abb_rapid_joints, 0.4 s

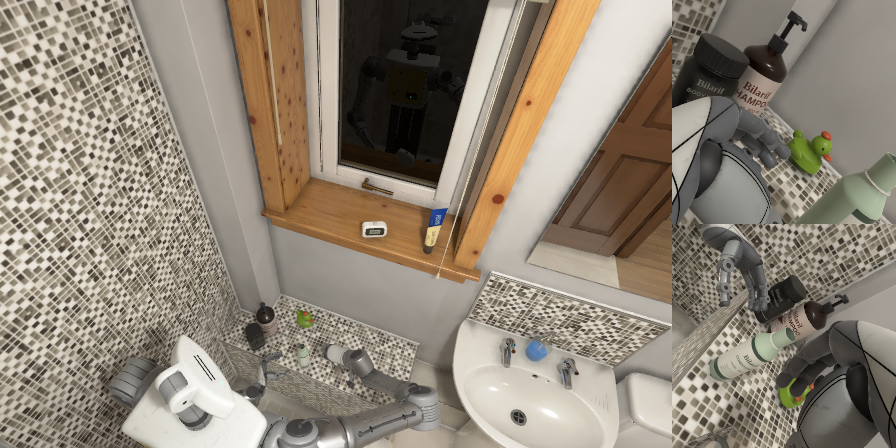R joints 52 56 -102 94 -29 2 61, 533 -161 694, 32 5 -95, 3 100 6, 61, tips 12 12 134, 25 89 135, 7 90 135, -12 90 132. L joints -3 17 -53 87 103 49 -2, 468 68 586, 74 -58 -35, -62 -79 0, 74, tips 11 -6 134, 25 -96 136, 6 -96 135, -12 -96 131. Torso joints 711. Camera -70 -390 2241, 63 25 -74, 37 -93 1
T_ROB_R: MoveAbsJ [52.2,56.0,-102.1,94.0,-28.6,2.4,61.2], vmax, fine, tool0;
T_ROB_R: g_MoveTo 60.8;
T_ROB_R: Set_thumb [12.3,12.5,134.0];
T_ROB_R: Set_index [24.7,89.2,135.5];
T_ROB_R: Set_middle [6.7,89.7,135.0];
T_ROB_R: Set_ring [-11.7,89.7,131.5];
T_ROB_L: MoveAbsJ [-3.4,16.6,-52.6,86.8,103.0,49.0,-1.8], vmax, fine, tool0;
T_ROB_L: g_MoveTo 73.5;
T_ROB_L: Set_thumb [11.3,-6.0,134.0];
T_ROB_L: Set_index [24.8,-95.7,135.6];
T_ROB_L: Set_middle [6.5,-95.8,135.1];
T_ROB_L: Set_ring [-11.6,-95.8,131.2];
Set_torso [711.3];

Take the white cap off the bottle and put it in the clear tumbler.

Stop;
